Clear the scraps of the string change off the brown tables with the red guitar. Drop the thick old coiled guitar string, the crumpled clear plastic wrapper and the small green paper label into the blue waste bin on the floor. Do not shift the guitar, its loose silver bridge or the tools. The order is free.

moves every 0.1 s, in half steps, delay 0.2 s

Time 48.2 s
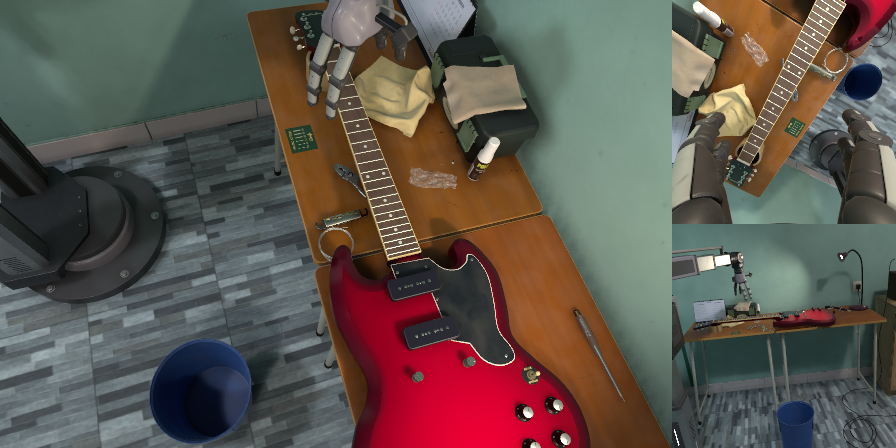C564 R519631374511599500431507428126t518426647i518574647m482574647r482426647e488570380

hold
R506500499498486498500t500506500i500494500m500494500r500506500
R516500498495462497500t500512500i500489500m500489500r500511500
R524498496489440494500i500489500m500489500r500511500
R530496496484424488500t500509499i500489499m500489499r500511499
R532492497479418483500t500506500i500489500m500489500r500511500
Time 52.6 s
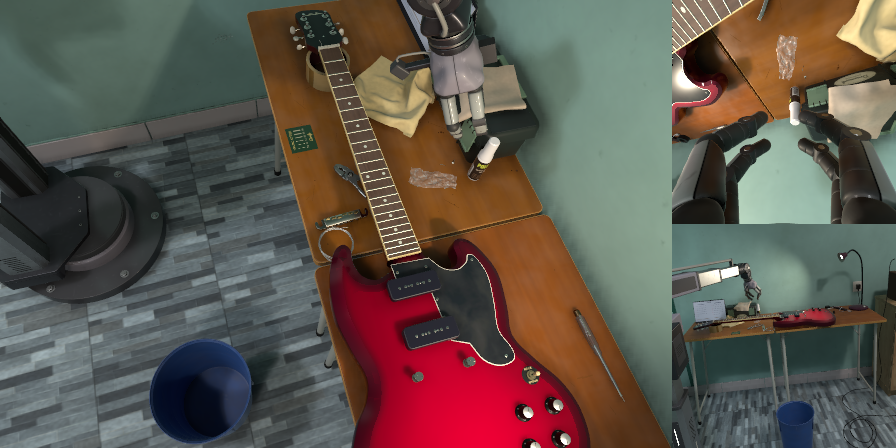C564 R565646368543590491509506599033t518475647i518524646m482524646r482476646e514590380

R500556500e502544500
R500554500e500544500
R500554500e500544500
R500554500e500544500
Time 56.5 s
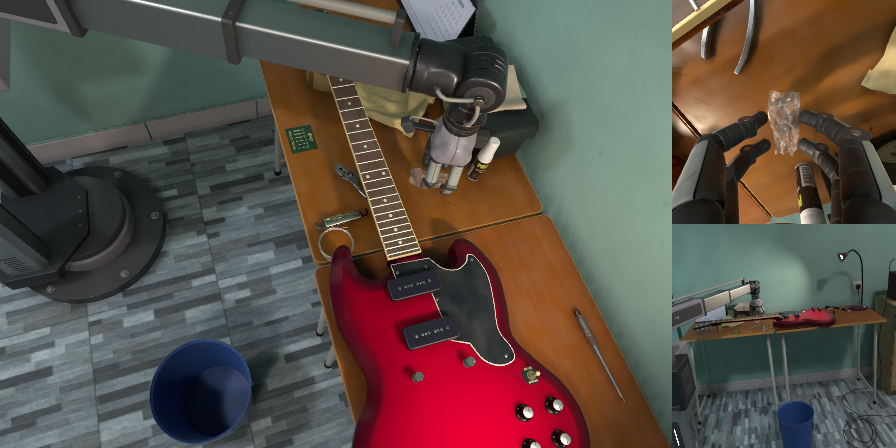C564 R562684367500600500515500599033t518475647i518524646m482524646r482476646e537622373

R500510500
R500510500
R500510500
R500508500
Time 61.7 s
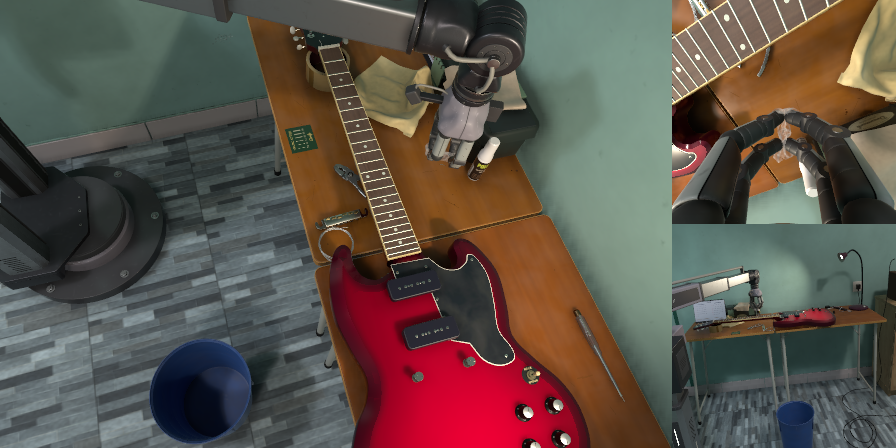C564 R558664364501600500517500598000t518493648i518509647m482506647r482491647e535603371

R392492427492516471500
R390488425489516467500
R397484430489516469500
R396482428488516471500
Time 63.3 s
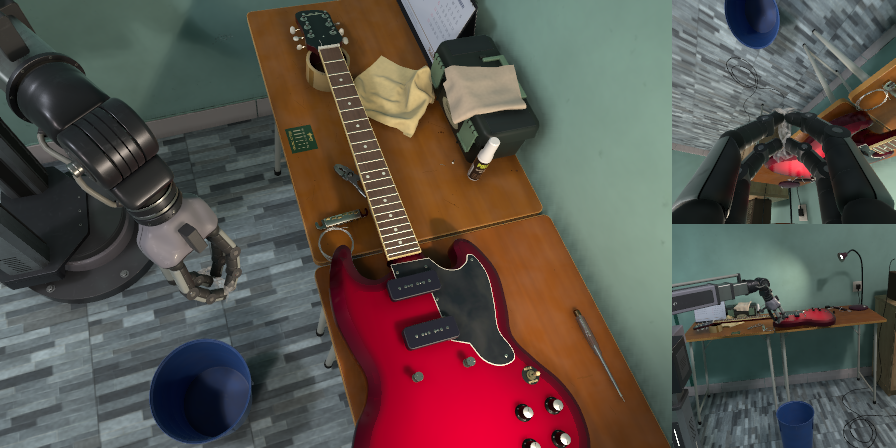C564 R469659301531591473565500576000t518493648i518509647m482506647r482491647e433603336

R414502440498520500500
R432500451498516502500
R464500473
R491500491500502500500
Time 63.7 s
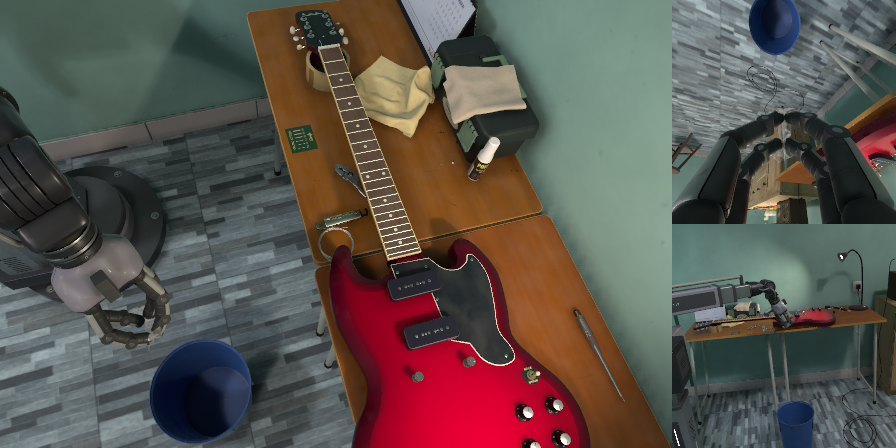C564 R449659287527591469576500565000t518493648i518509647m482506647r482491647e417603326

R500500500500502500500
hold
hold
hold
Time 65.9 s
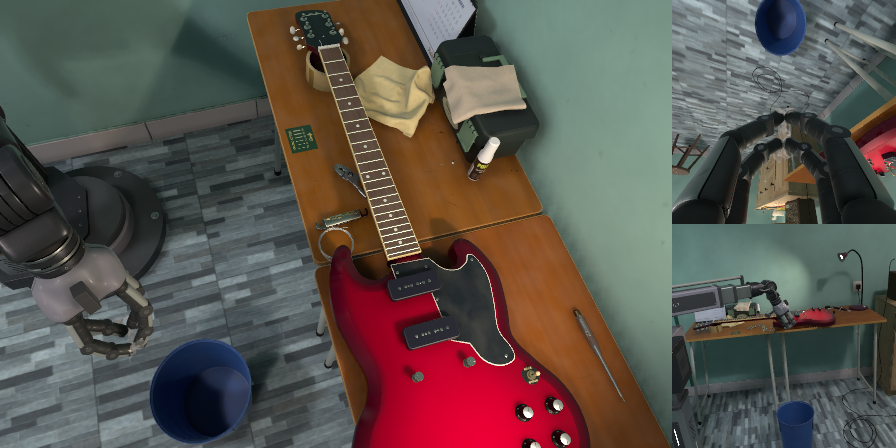C564 R446659285526591468578500563000t518493648i518509647m482506647r482491647e414603324

R500528500e500528500
R500534500e500534500
R500540500e500538500
R500544500e502542498
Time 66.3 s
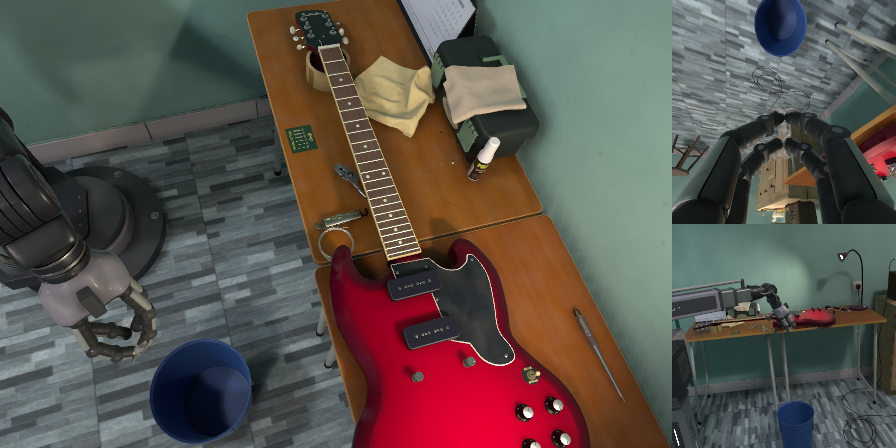C564 R446664285526591468578500563000t518493648i518509647m482506647r482491647e414607324

R500550500e501544496
R500556500e505544493
R500556500e505544493
R500556500e504544497
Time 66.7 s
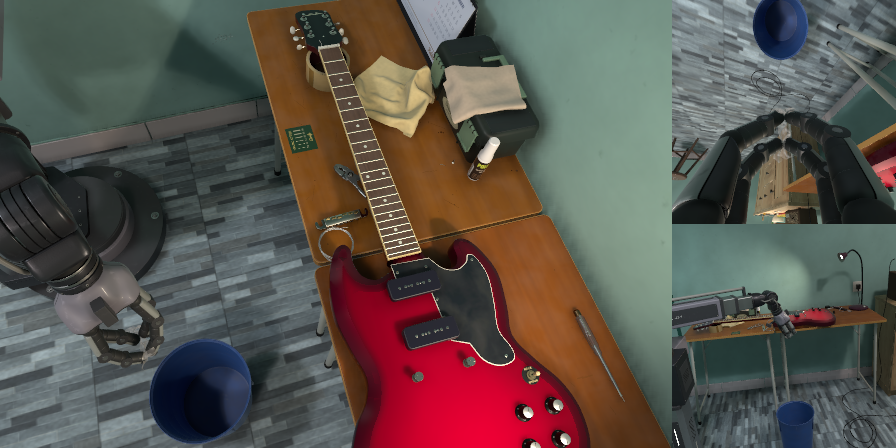C564 R446674285526591468578500563000t518493648i518509647m482506647r482491647e414616324

R500554500e502544498
R500554500e500544500
R500556500e502544498
R500556500e502544498
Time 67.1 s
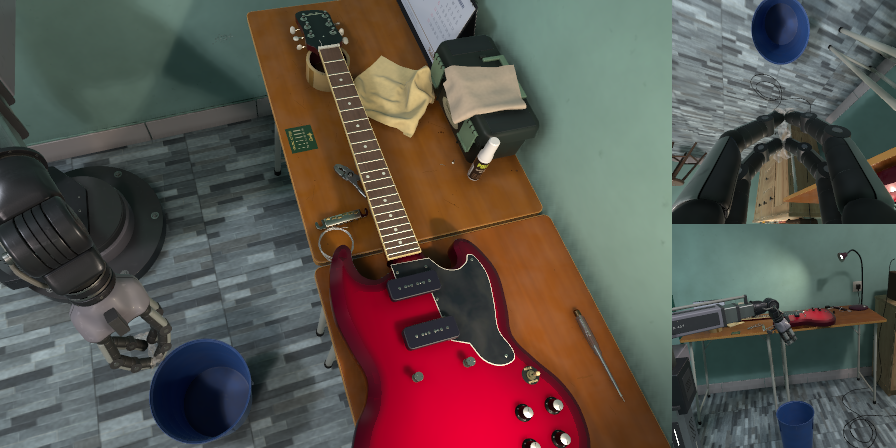C564 R446684285525592469578500563000t518493648i518509647m482506647r482491647e415626323

R500554500e500544498
R500554500e500544500
R500554500e502544498
R500556500e502544498
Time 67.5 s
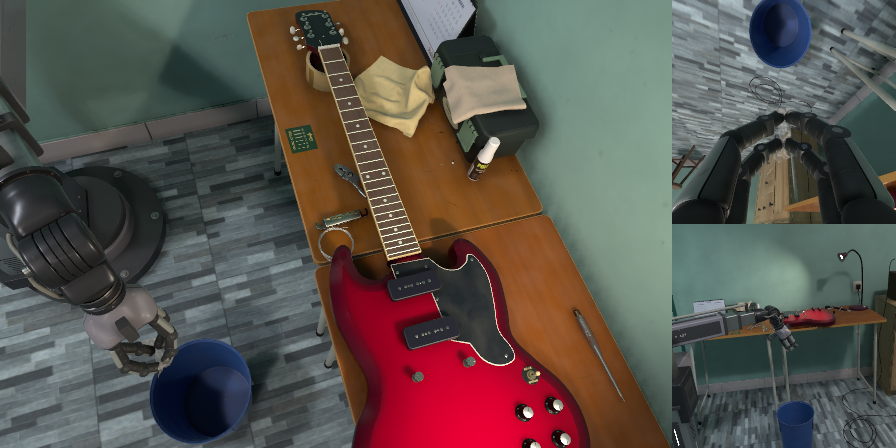C564 R446694285525592469578500563000t518493648i518509647m482506647r482491647e415636323

R500554500e500544500
R500554500e500544500
R500554500e500544498
R500556500e502544498
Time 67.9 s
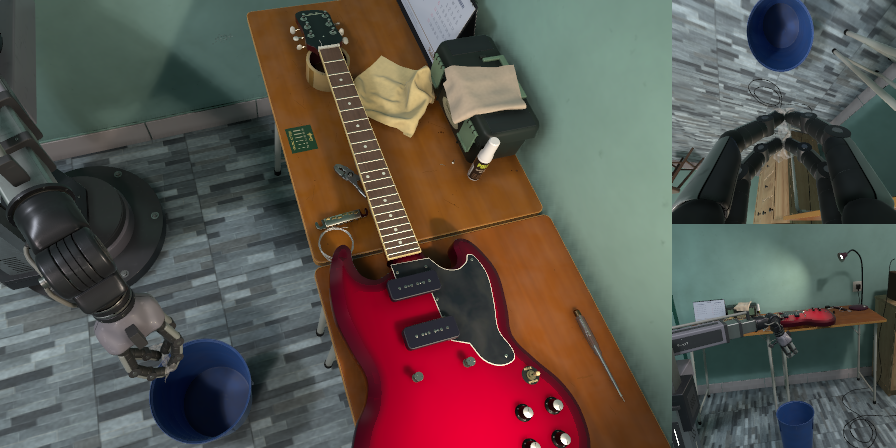C564 R446704285525592469578500563000t518493648i518509647m482506647r482491647e414646323

R500556500e502544498
R500552500e500544500
R500552500e500544500
R500552500e500544500
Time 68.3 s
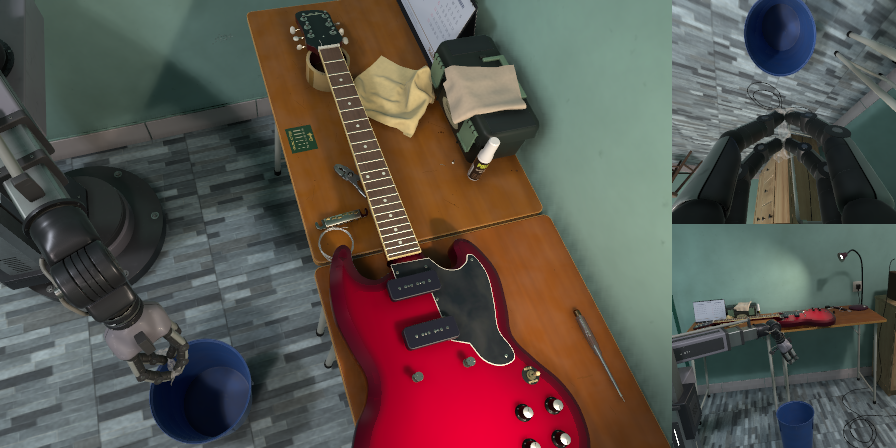C564 R446714285525592469578500563000t518493648i518509647m482506647r482491647e415656323

R500554500e502544498
R500552500e500544500
R500554500e502544498
R500554500e502544498
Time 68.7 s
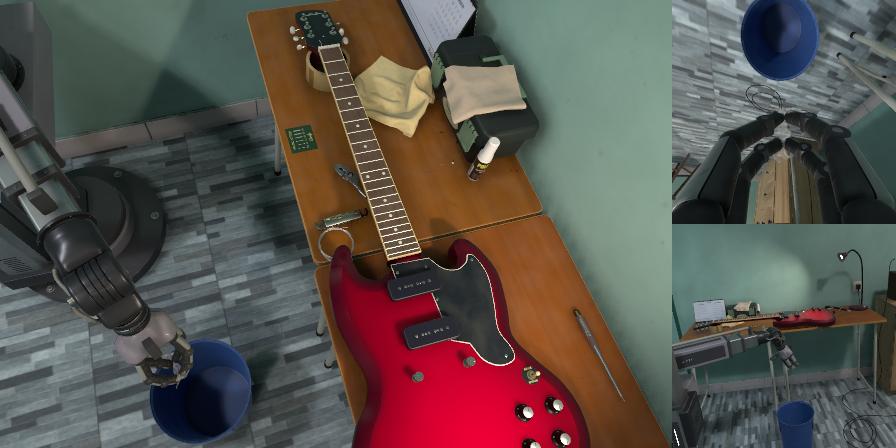C564 R446724285525592469578500563000t518493648i518509647m482506647r482491647e414666323

R500556500e502544498
R500556500e502544498
R500556500e502544500
R500554500e500544500
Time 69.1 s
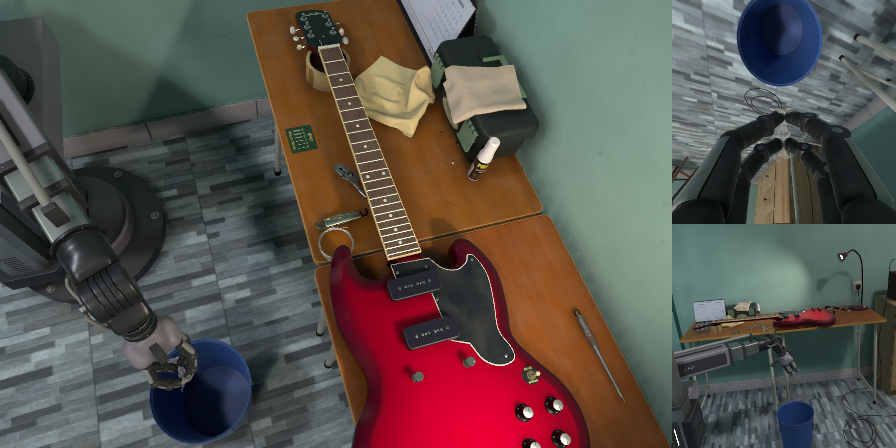C564 R446734285525592469578500563000t518493648i518509647m482506647r482491647e414676323

R500554500e500544500
R500554500e500544500
R500554500e500544500
R500552500e500544500
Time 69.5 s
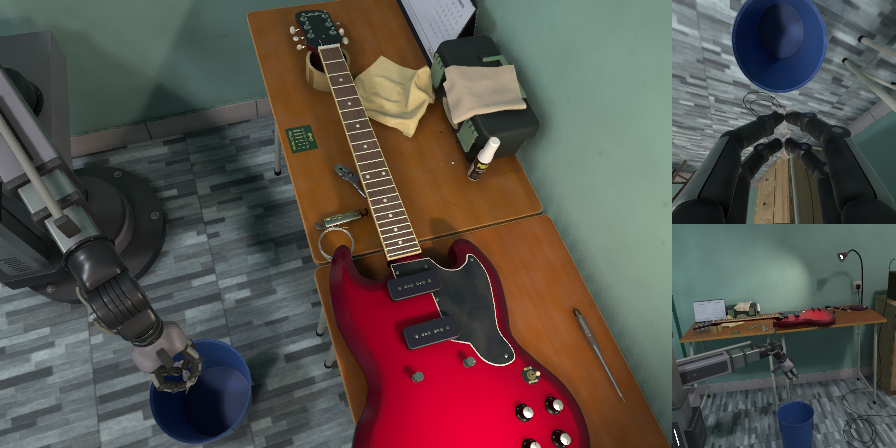C564 R446744285525592469578500563000t518493648i518509647m482506647r482491647e414686323

R500550500e498544502
R500542500e497544505
R500536500e497538505
R500524500e498526502
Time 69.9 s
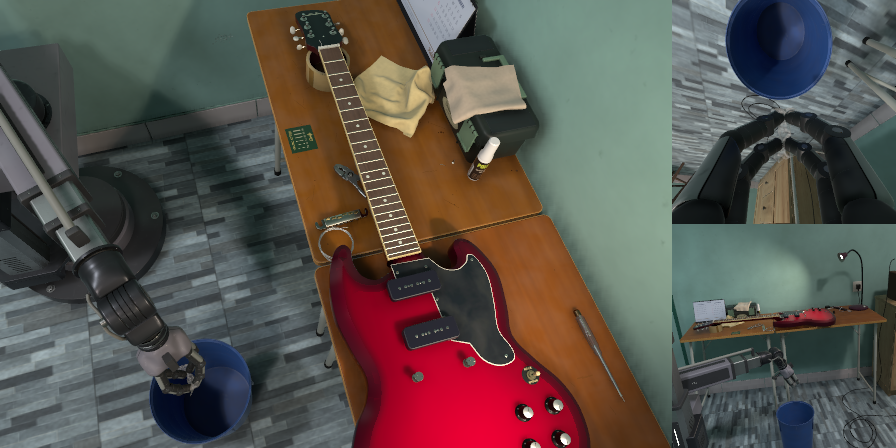C564 R446754285526591469578500563000t518493648i518509647m482506647r482491647e414696323

R500514500e500514500
R500508500e500508500
hold
hold
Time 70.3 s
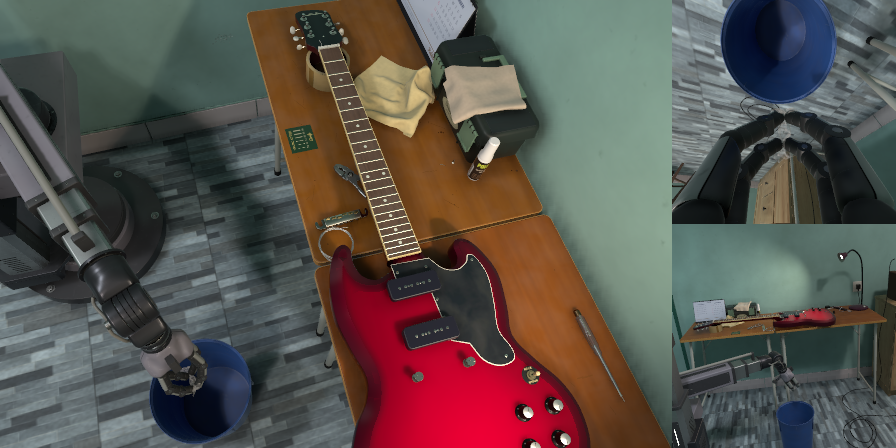C564 R446759285526591468578500563000t518493648i518509647m482506647r482491647e414702324

hold
Rt500503498i500494497m500495497r500506497
Rt500493499i500504499m500506499r500496499
Rt500485499i500512499m500515499r500488499
Rt500484500i500515500m500517500r500486500
Rt500489500
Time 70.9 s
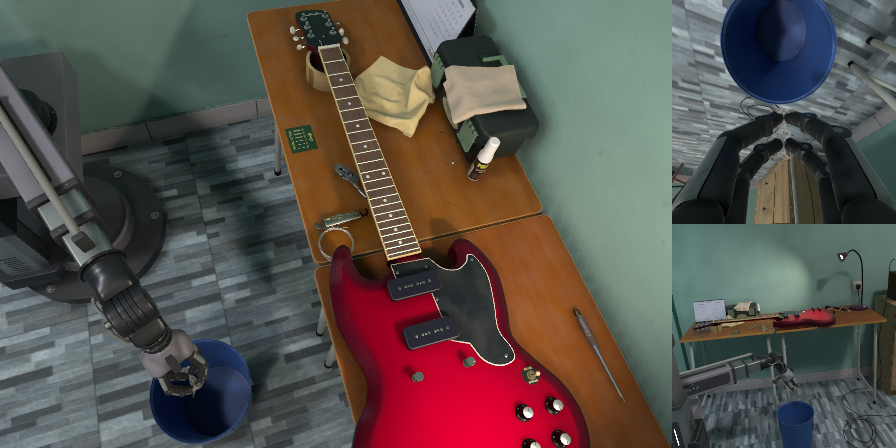C564 R446759285526591468578500563002t518491647i518509646m482507646r482490646e414703324

Ri500506500m500507500
Rm500502500r500498500
hold
hold
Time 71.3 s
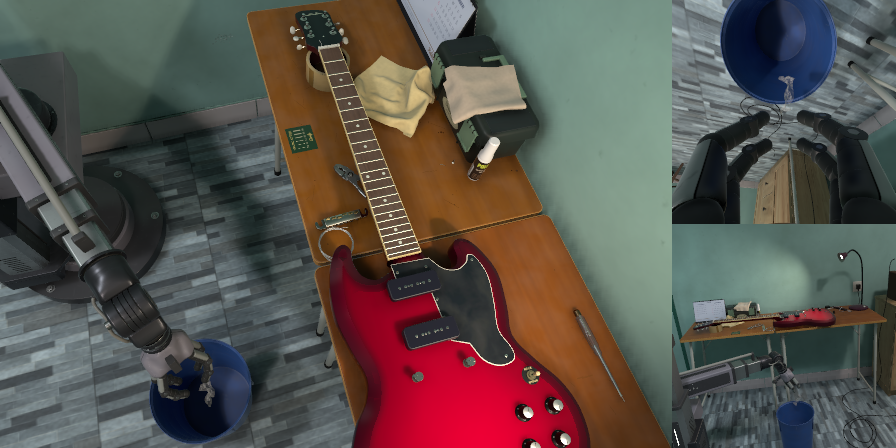C564 R446759285526591468578500563029t518477647i518522647m482523647r482477647e414703324

hold
hold
hold
hold
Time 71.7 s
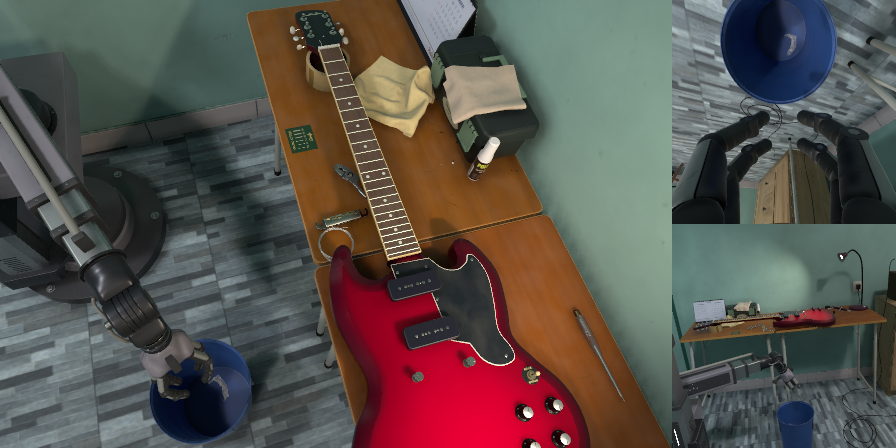C564 R446759285526591468578500563030t518477647i518523647m482523647r482477647e414703324

hold
hold
hold
hold
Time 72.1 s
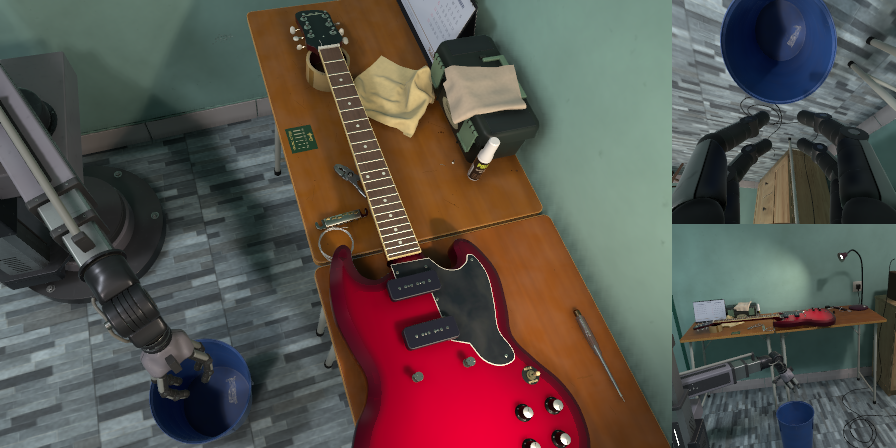C564 R446759285526591468578500563030t518477647i518523647m482523647r482477647e414703324

hold
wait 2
R500496500
R500490500
R500482500e500482500
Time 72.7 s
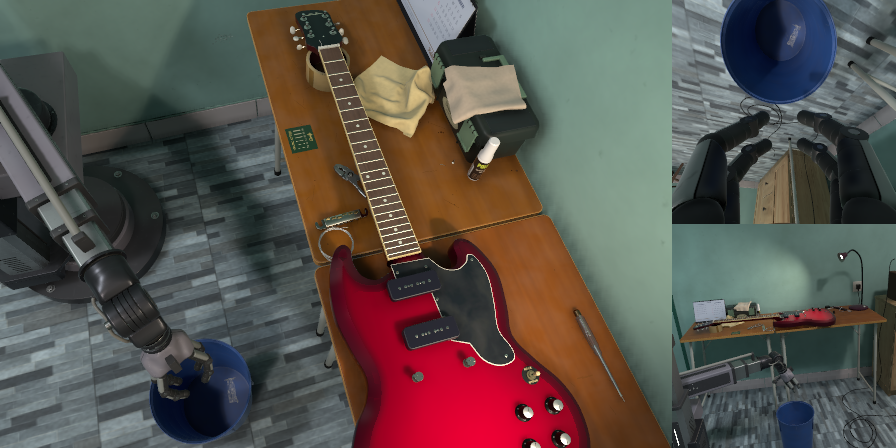C564 R446759285526591468578500563030t518477647i518523647m482523647r482477647e414703324

R500474500e500474500
R500466500e500466500
R500458500e498460502
R500452500e498456502
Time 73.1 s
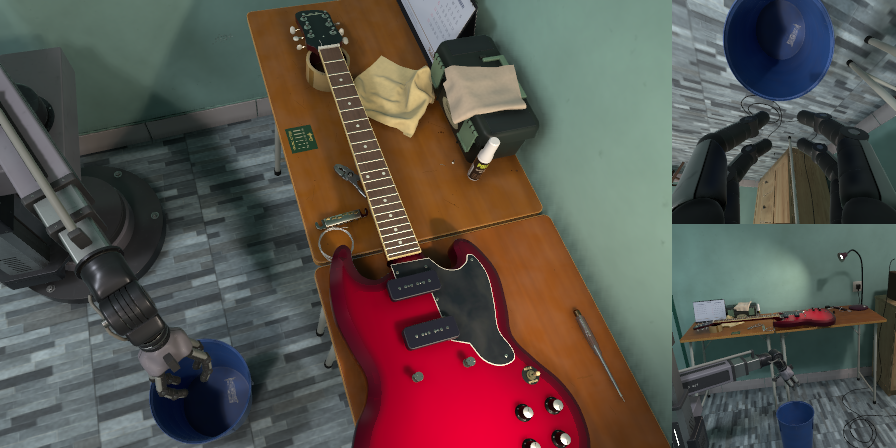C564 R446754285526591468578500563030t518477647i518523647m482523647r482477647e414699324

R500446500e497456505
R500442500e495456507
R500444500e497456505
R500448500e498458502
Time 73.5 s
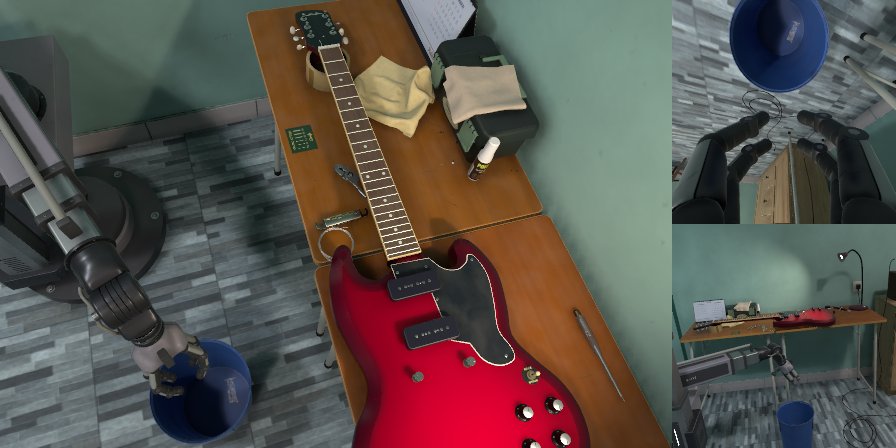C564 R446744284527590467578500563030t518477647i518523647m482523647r482477647e414690324

R500446500e498458502
R500446500e498456502
R500448500e500456500
R500446500e500456500
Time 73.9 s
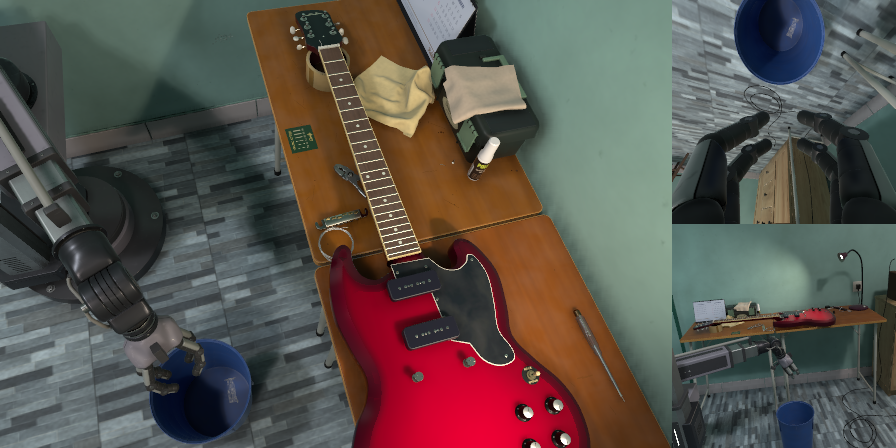C564 R446734284527590467578500563030t518477647i518523647m482523647r482477647e413680324

R500446500e498456502
R500446500e498458502
R500446500e498456502
R500446500e498456502
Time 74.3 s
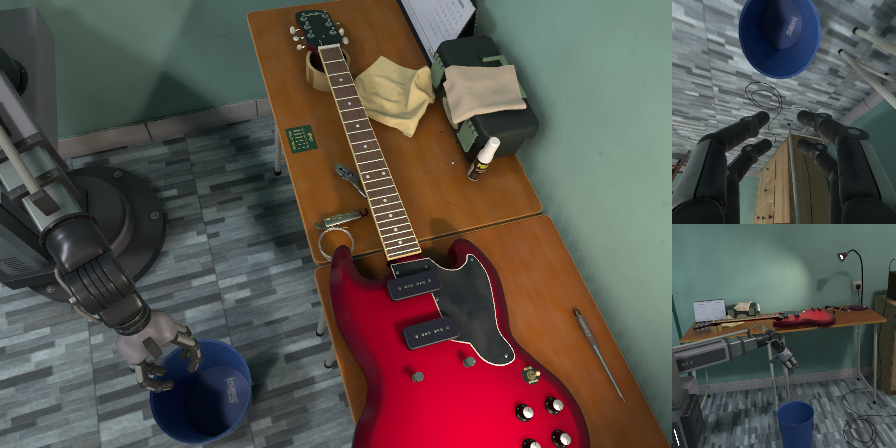C564 R446724284527590467578500563030t518477647i518523647m482523647r482477647e413670324

R500446500e498456502
R500446500e498456502
R500446500e498456502
R500448500e500458500
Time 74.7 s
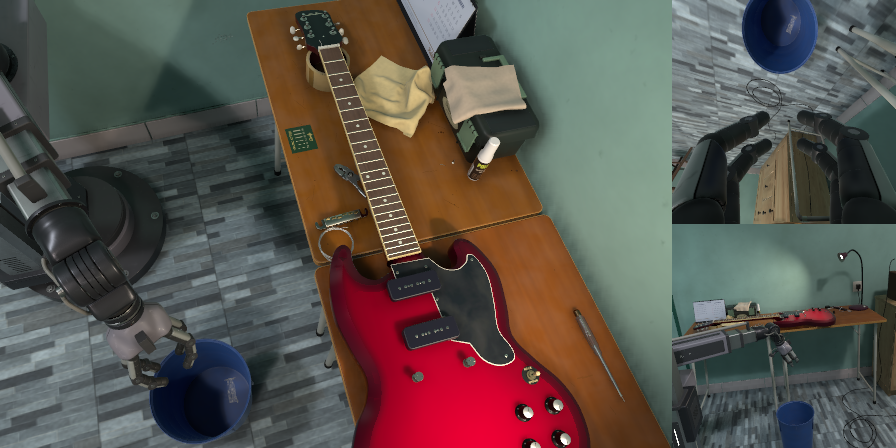C564 R446714284527590467578500563030t518477647i518523647m482523647r482477647e413660324

R500448500e500456500
R500446500e498456502
R500444500e498456502
R500446500e498456502
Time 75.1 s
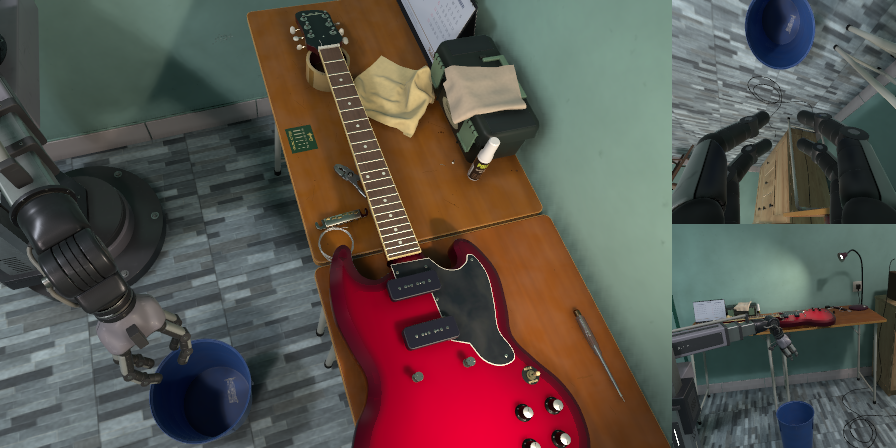C564 R446705284527590467578500563030t518477647i518523647m482523647r482477647e413650324

R500448500e500456500
R500446500e500456500
R500448500e500456500
R500448500e500456502
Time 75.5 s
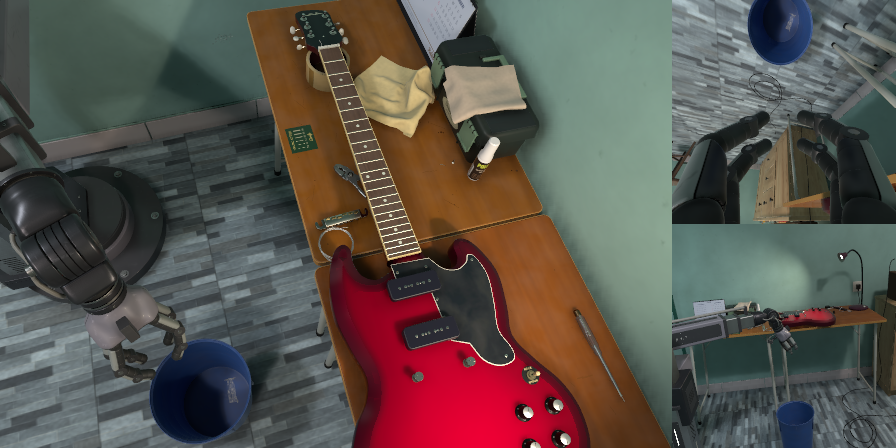C564 R446694284527590467578500563030t518477647i518523647m482523647r482477647e413640324

R500448500e500456500
R500454500e502456498
R500462500e503460495
R500472500e504472497
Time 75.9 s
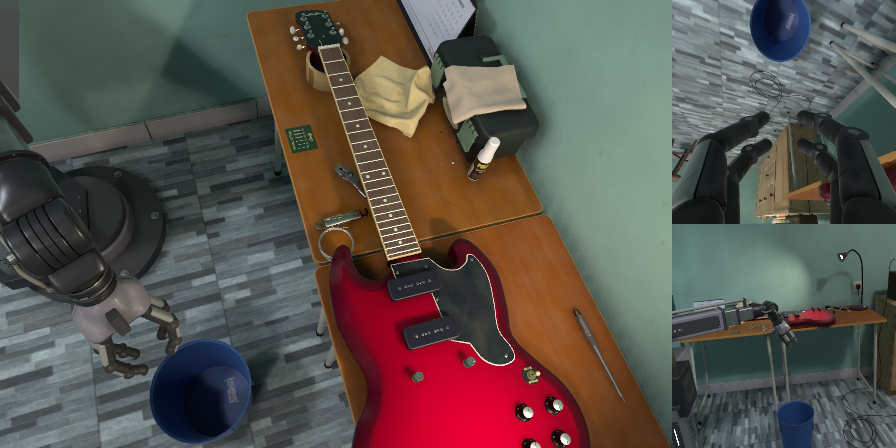C564 R446684285527590467578500563030t518477647i518523647m482523647r482477647e413630324

R500484500e500484500
hold
hold
hold
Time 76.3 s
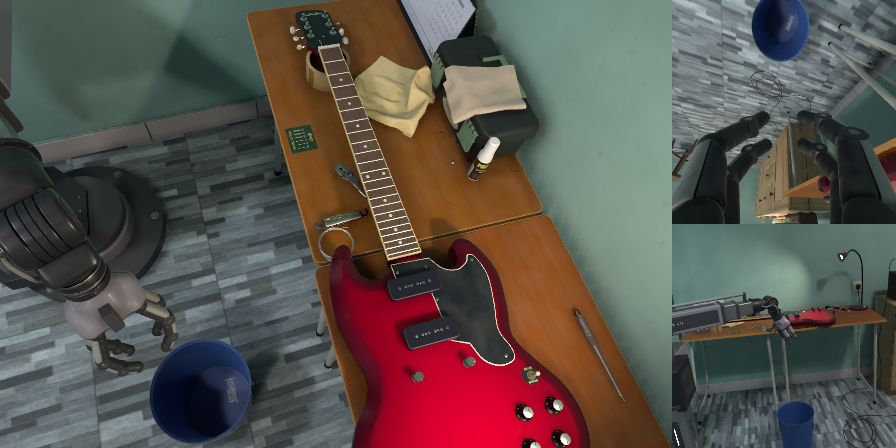C564 R446679285526591468578500563030t518477647i518523647m482523647r482477647e414623324

hold
R517500530498490500500
R534500564498480502500
R546500590497474505500
R554500605497468505500
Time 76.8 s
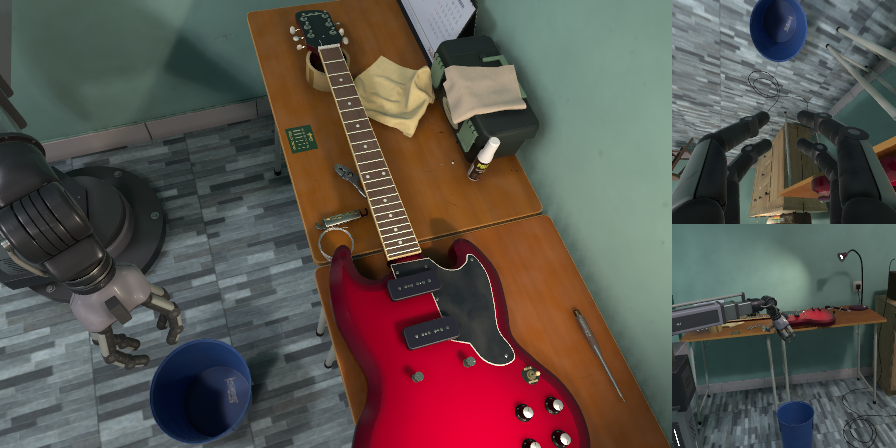C564 R448679289527591469574501567030t518477647i518523646m482523647r482477647e415623326

R557500613496466503500
R558500617496464503500
R557500615496464503500
R559500615496464503500
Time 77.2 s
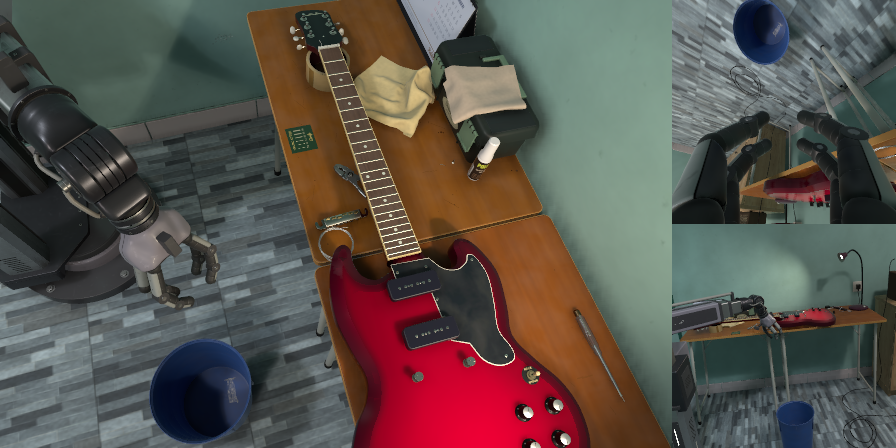C564 R460679312531591473556505582030t518477647i518523646m482523647r482477647e421623343

R559500613494462503500
R559502615497462505500
R559508613502462512500
R558516609505464519500
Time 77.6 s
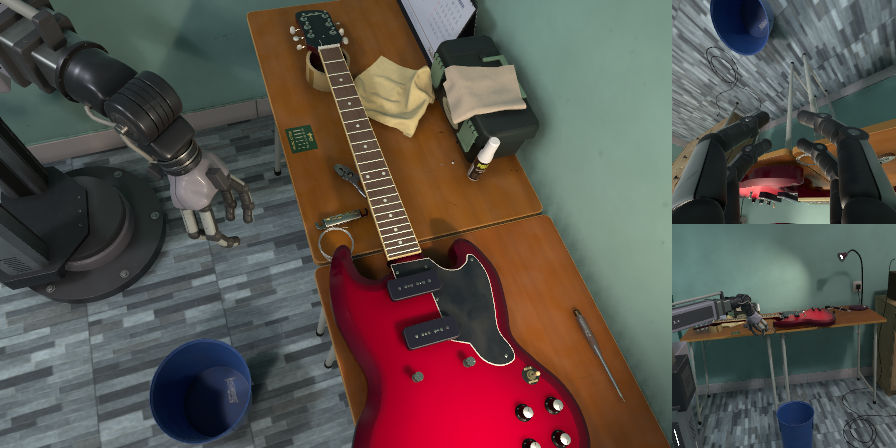C564 R473679337535591478531510594030t518477647i518523646m482523647r482477647e429623361

R560520608510464529500
R563522610511462537500
R565518612512462541500
R560510606511464537500
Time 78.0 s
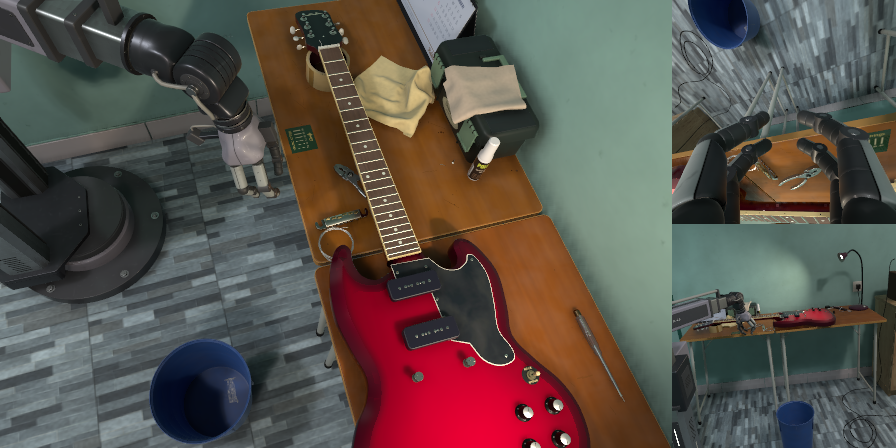C564 R486683362523597491502509600030t518477647i518523646m482523647r482477647e445623375

R553504597508468527500
R542500577504476514500
R520500541503486506500
R506500511
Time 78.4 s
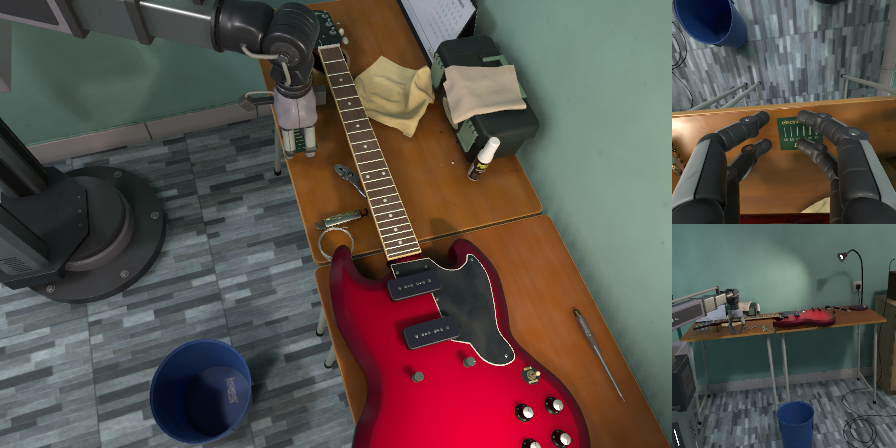C564 R498685384501600499476501597030t518477647i518523646m482523647r482477647e470623388

hold
hold
R498500502500498500500
R497500507500496500500
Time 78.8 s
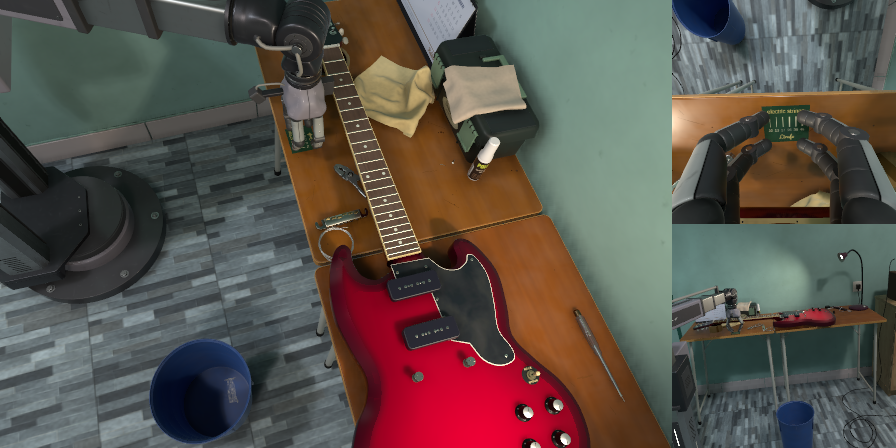C564 R499685388500600500473500596030t518477647i518523646m482523647r482477647e475623392

hold
hold
R500500500
hold
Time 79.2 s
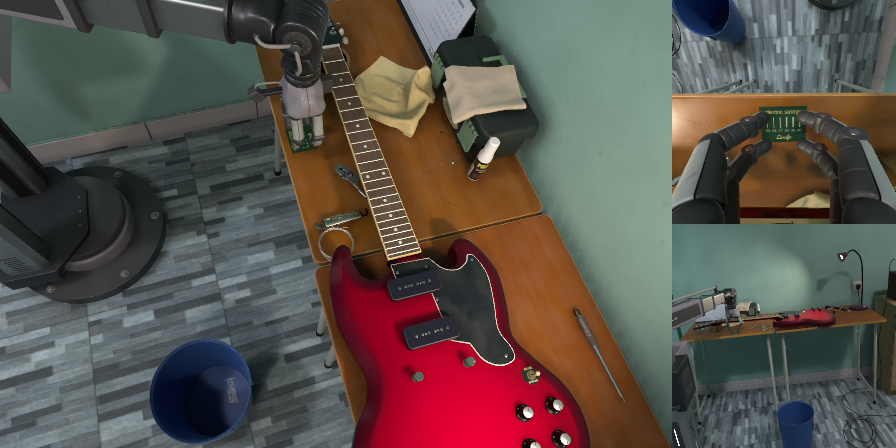C564 R499685389500600500471500596030t518477647i518523646m482523647r482477647e474623393

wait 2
R500502500
R500506500
R500508500
R500508500
R500506500
R500506500
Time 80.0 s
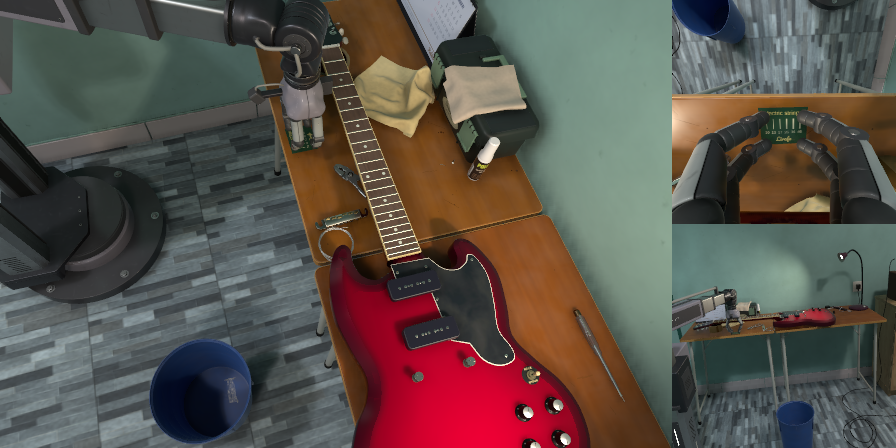C564 R499686389500600500471500596030t518477647i518523646m482523647r482477647e474624393

R500504500
R500500500
hold
hold
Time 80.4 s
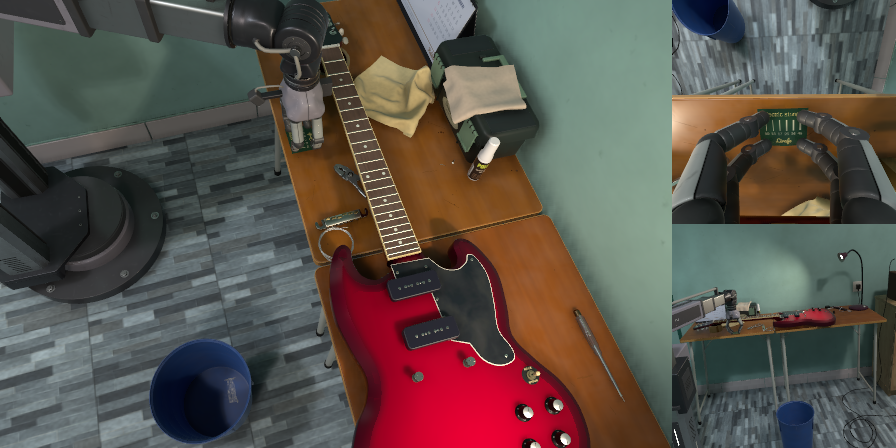C564 R499687389500600500471500596030t518477647i518523646m482523646r482477646e474625393

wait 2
Rt500501500
Rt500505500i500496500m500495500r500505500
hold
Rt500505500i500495500
Rt500505500i500495500m500495500r500505500
Rt500505500m500495500r500505500
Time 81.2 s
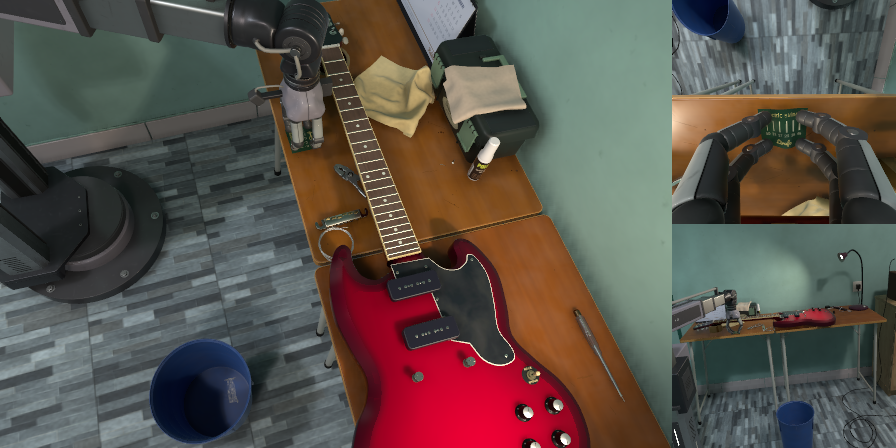C564 R499687389500600500471500596024t518480647i518521646m482520647r482479647e474625393

Rt500505500i500496500m500495500r500505500
Rt500505500i500496500m500495500r500505500
Rt500505500i500496500m500495500r500505500
Rt500505500i500496500m500495500r500505500
